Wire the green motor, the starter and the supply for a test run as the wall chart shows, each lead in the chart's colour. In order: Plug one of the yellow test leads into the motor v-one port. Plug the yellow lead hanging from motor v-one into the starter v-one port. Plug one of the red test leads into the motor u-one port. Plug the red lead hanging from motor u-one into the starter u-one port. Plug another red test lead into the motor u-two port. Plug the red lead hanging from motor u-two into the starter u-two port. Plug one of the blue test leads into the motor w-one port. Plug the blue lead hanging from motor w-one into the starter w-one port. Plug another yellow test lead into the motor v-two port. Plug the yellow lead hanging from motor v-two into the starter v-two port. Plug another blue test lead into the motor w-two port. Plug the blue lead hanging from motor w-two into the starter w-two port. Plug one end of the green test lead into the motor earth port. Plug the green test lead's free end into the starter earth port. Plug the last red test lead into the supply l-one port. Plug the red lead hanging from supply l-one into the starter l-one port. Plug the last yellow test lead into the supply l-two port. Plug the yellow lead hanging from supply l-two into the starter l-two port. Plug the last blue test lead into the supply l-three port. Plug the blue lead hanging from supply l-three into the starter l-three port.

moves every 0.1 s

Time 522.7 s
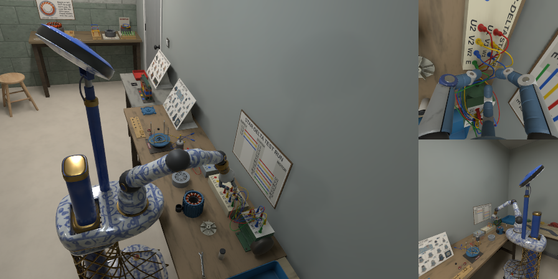C536 R568782524543590510588456515030t500477647i520511646m480511647e492688464

R490496511487472483500
R490497511486472484500
R490497512484473484500
R491496512483474485500
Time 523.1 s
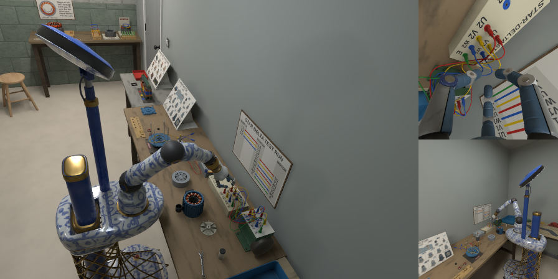C536 R565780529559580513561446558029t500478647i520511646m480511647e487682470

R491496512481474486500
R491496512479474488500e496495510
R491495512478474489500
R491495512477475490500
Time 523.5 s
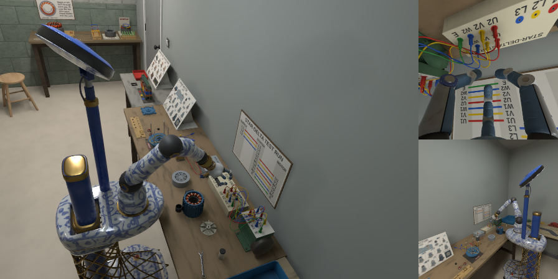C536 R561778534568572515523460589029t500478647i520511646m480511647e484679475

R491495512477475492500
R491495513476475494500
R492495512476476496500
R492495513476476498500
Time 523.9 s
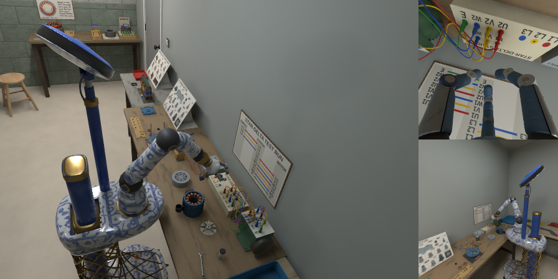C536 R558776540569571515486493599029t500478647i520511646m480511647e480675482

R492494512476476500500e492495512
R493494511478477502500
R494495510480478504500
R495496510482479505500
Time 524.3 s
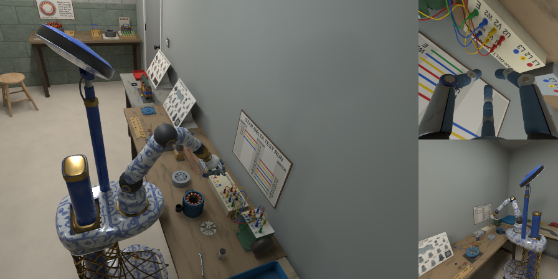C536 R554774545562577513454523586029t500478647i520511646m480511647e478674486

R495496510482479505500
R495496510483478506500e513507493
R494495511483477508500e518511490
R494495511483475510500e523515490
